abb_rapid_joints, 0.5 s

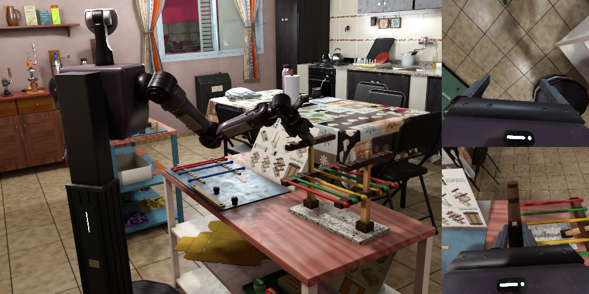R joints 37 20 90 103 -8 -100 -55, 251 -742 293, 54 -39 -75, -59 -81 0, 28. L joints -2 -3 39 104 -5 -92 -34, 386 462 66, 13 9 -99, 0 -100 -9, 110. Torso joints 742. Base. Camera -1305 -993 725, 89 35 -27, 35 -93 -5
T_ROB_R: MoveAbsJ [37.1,20.1,89.9,102.7,-7.6,-99.9,-54.5], vmax, fine, tool0;
T_ROB_R: g_MoveTo 27.5;
T_ROB_L: MoveAbsJ [-1.6,-2.6,38.9,104.1,-4.6,-92.4,-34.5], vmax, fine, tool0;
T_ROB_L: g_MoveTo 110.0;
Set_torso [741.9];
Set_base [0.0,0.0,0.0];

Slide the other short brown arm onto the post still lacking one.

T_ROB_R: MoveAbsJ [36.9,19.0,91.1,101.9,-7.9,-98.1,-55.2], vmax, fine, tool0;
T_ROB_R: g_MoveTo 0.0;
